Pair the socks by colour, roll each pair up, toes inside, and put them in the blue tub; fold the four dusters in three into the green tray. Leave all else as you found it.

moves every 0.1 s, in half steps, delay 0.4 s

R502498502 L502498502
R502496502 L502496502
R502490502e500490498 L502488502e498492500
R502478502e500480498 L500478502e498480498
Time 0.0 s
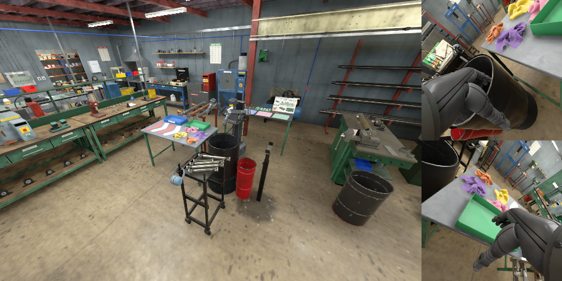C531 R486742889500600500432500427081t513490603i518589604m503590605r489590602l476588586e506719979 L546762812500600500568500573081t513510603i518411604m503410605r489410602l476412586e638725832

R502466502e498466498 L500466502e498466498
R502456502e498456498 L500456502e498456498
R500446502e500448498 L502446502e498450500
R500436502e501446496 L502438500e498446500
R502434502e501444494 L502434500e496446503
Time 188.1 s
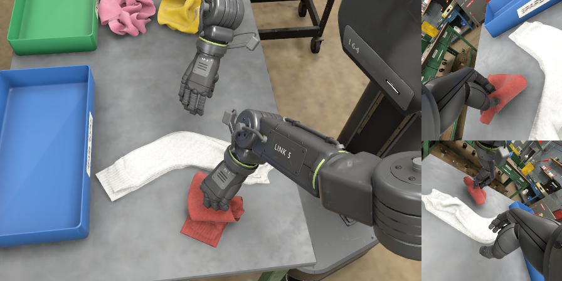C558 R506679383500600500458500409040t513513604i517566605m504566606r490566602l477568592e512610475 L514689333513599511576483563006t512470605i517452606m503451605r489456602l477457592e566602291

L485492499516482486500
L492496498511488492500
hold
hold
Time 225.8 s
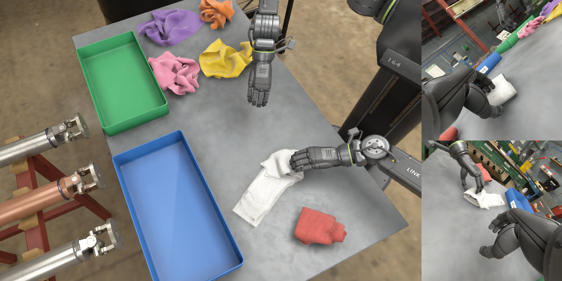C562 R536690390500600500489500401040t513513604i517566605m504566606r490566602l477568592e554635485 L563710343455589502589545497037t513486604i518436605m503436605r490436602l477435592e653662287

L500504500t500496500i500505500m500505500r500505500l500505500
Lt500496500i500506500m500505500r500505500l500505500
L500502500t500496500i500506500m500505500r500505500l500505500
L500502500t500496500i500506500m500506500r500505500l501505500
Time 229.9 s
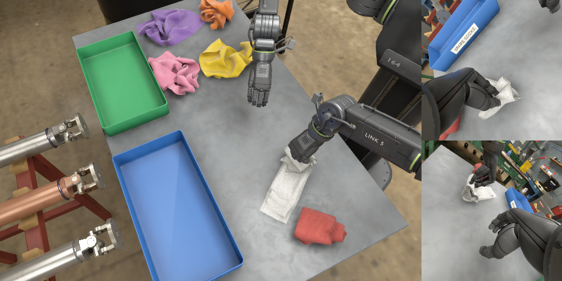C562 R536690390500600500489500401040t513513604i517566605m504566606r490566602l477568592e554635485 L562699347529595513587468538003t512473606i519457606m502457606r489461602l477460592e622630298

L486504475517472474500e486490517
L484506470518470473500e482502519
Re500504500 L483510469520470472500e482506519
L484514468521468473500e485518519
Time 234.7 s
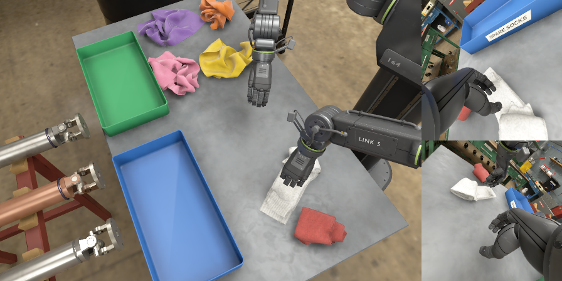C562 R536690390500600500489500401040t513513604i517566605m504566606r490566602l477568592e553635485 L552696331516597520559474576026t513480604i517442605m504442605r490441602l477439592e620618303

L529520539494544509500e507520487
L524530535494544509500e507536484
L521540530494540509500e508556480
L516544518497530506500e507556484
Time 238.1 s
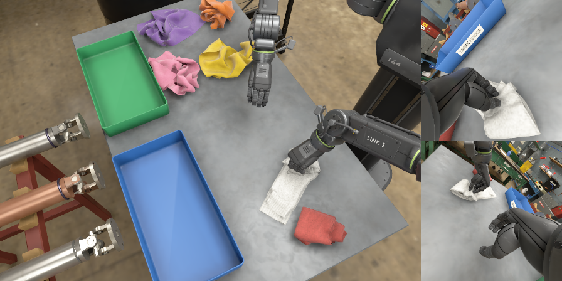C562 R536690390500600500489500401040t513513604i517566605m504566606r490566602l477568592e553635485 L561708343513599505591486539005t513474606i518457606m504456606r490461603l476459592e622628299

Lt501483495
Lt501483495
hold
hold
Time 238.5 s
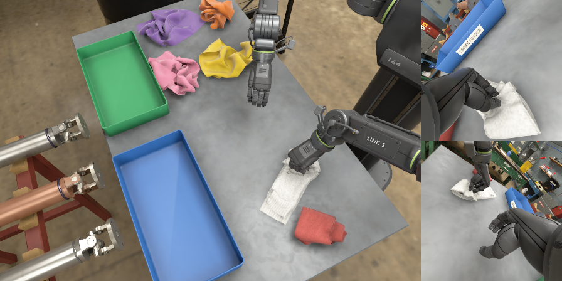C562 R536690390500600500489500401040t513513604i517566605m504566606r490566602l477568592e553635485 L561708343513599505591486539003t513473605i518457606m503457606r490462603l477460591e622628299

L506490500503498494500i499509497m501505498
L507478501507496487500
L510468501511494480500t501483494
L510464501514494474500m500506497
L510464499517492469500
L507466499518492464500
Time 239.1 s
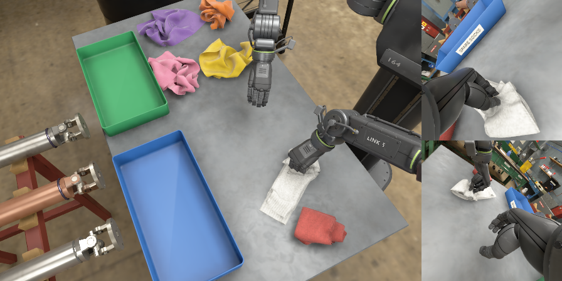C562 R536690390500600500489500401040t513513604i517566605m504566606r490566602l477568592e553635485 L561708343514599506590484540002t513472605i518457606m504457606r490462603l477460591e622627299

L507472499518492464500
L507476501515494470500e490500510
L507484501511496480500e492498509
L504490501
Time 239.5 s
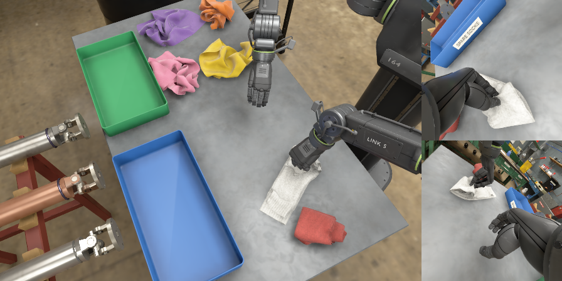C562 R536690390500600500489500401040t513513604i517566605m504566606r490566602l477568592e553635485 L563702343529594515585467542002t513472606i517458605m503457606r490462603l477460591e623624298

hold
hold
hold
hold
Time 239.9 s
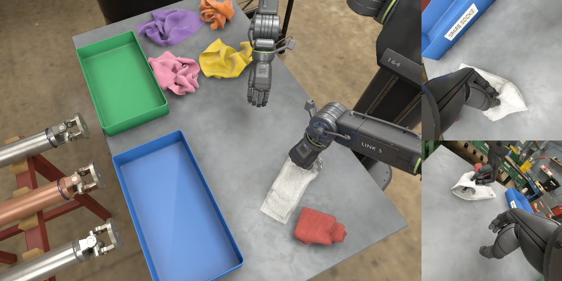C562 R536690390500600500489500401040t513513604i517566605m504566606r490566602l477568592e553635485 L564698344543587524577450541002t513472606i517458605m503458606r490462603l477460591e622624299

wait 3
L501508496504498493500
L499518493507496484500
L496526490510494479500
L491526489513494476500
L489526486514492477500e480534523
L484524482514490477500e480540526
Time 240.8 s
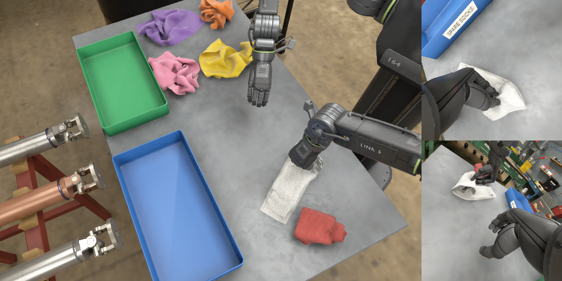C562 R536690390500600500489500401040t513513604i517566605m504566606r490566602l477568592e553635485 L564699343546585526575448541002t513472606i517458605m503458606r490462603l477460591e621624299

L480522480513490482500e482542527
L481520479510490484500e482544527
L483516480507492487500e485538527
L487512482506494491500
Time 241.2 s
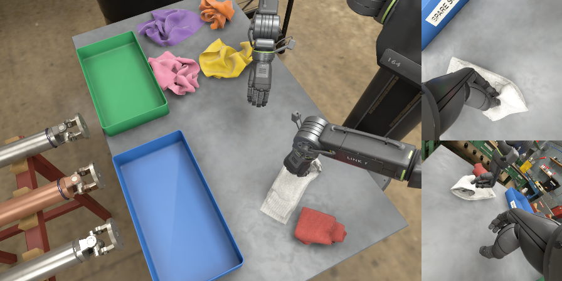C562 R536690390500600500489500401040t513513604i517566605m504566606r490566602l477568592e553635485 L562703341556576534565435539002t513472606i517458605m503458606r490462603l477460591e619630302

L493506490504496496500
hold
hold
L503498500
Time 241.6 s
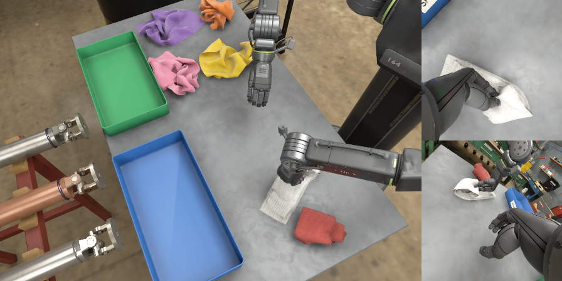C562 R536690390500600500489500401040t513513604i517566605m504566606r490566602l477568592e553635485 L559706338561567542556426538002t512472606i517459605m503458606r490462603l477460591e616637307

hold
Lm500504498
L503498500499498499500t501488496i500502499m500500499r499495500l498495501
Lt501499498i500491501m500491500r499487500l498487501
L501496499499498501500t500506499i500485501m501488500r500485500l499481501
L500494497497500503500t500507499i500484500m501489499r500485501l501486500
L497492494496500507500t500507500i500488499m500491500r501491500l502494499
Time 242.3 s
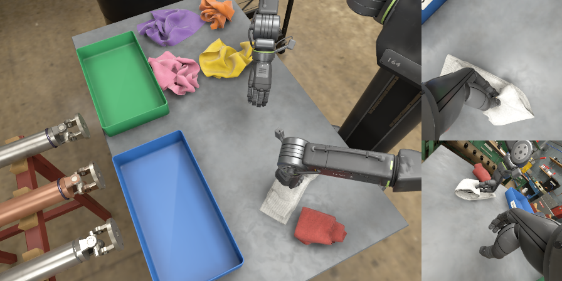C562 R536690390500600500489500401040t513513604i517566605m504566606r490566602l477568592e553635485 L558707337561566543554425538002t512472606i517458605m503458606r490462603l477460591e615639308

L494490494493500510500t500503500i500495499m500495500l501497499
L493490493490500516500
L493488493486500520500e511494483
L493486493483500523500
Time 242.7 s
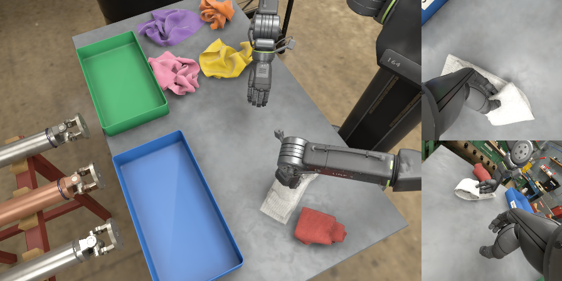C562 R536690390500600500489500401040t513513604i517566605m504566606r490566602l477568592e553635485 L558706337561567543554426539020t512477604i517445606m504446605r489445603l476442592e615638308

L493482493482500527500e511476480
L494480494480500528500e510464482
L496478496480500528500
L500474497479500530500
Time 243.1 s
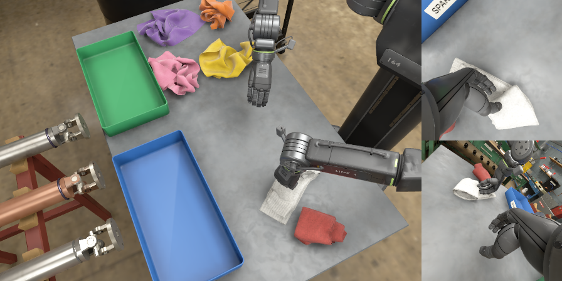C562 R536690390500600500489500401040t513513604i517566605m504566606r490566602l477568592e553635485 L556705336556573539560432543025t512479604i517442605m504442605r490442602l477440592e616637306

L503470500478500531500
L509468503478500531500
L511470506479500530500
L510478507486500520500
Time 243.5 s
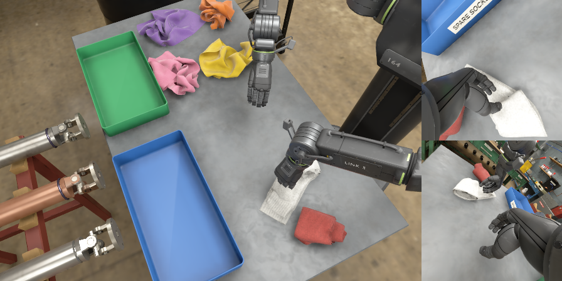C562 R536690390500600500489500401040t513513604i517566605m504566606r490566602l477568592e554635485 L554702334541587529570450551025t512479604i517442605m504442605r490442602l477440592e619630301

hold
hold
hold
hold
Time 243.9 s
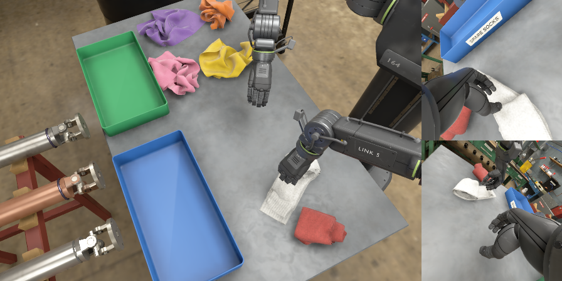C562 R536690390500600500489500401040t513513604i517566605m504566606r490566602l477568592e554635485 L554698334526595518577469555025t512479604i517442605m504442605r490442602l477440592e622625299

L511498506497504509500t500503500i500498500m500498500r500497500l500497500
L520496511492510517500t500508500i500492500m500492500r500491500l501493500
L528496514487514524500t500508500i500492500m500492500l501493500
L533496518485518527500l500494500e513480490
